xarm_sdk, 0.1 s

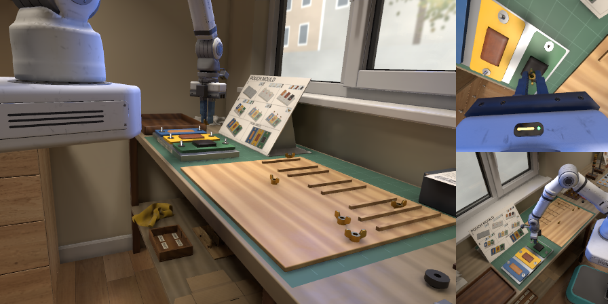R 533 187 117, 0 0 -100, 33 -94 0, 15. Base. Camera -95 -633 270, 64 73 -24, 76 -65 5
arm.set_servo_cartesian([532.8, 186.9, 116.9, 180.0, 0.0, 19.4])
arm.set_gripper_position(114)
base.move(0.0, 0.0, 0.0)

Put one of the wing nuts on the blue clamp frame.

arm.set_servo_cartesian([527.3, 243.2, 116.7, 180.0, 0.0, 26.4])
arm.set_gripper_position(2)
